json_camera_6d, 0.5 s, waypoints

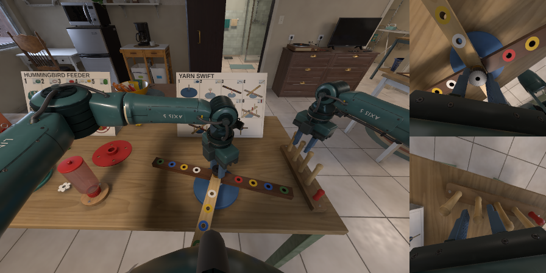R 362 33 575, -1 76 65, 47 57 -67, 36. L 40 105 487, 0 77 64, 52 55 -65, 33. Base. Camera 1353, 0 -77 -64
{"right": {"position": [0.362, 0.033, 0.575], "rotation": [0.881, -0.304, 0.363, 0.474, 0.574, -0.668], "gripper": 0.036}, "left": {"position": [0.040, 0.105, 0.487], "rotation": [0.852, -0.334, 0.403, 0.524, 0.546, -0.654], "gripper": 0.033}, "base": [0.000, 0.000, 0.000]}

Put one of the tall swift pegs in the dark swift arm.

{"right": {"position": [0.362, 0.037, 0.578], "rotation": [0.881, -0.304, 0.363, 0.474, 0.574, -0.668], "gripper": 0.000}, "left": {"position": [0.041, 0.104, 0.486], "rotation": [0.857, -0.329, 0.397, 0.516, 0.549, -0.658], "gripper": 0.048}, "base": [0.000, 0.000, 0.000]}
